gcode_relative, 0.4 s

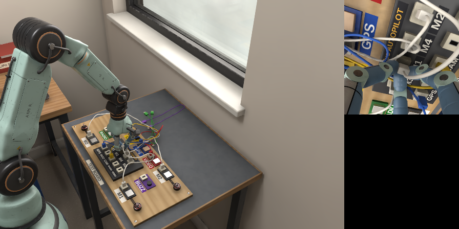R 365 -38 54, -2 -1 -100, -84 54 1, 5, tips 0 -12 147, 4 12 145, -6 1 141. Base. Camera -279 -744 934, 64 46 -61, 58 -81 0

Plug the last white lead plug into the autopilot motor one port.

G91 G1 X0.4 Y0.8 Z-1.3 A0.3 B-0.2 C0.0 S0.0
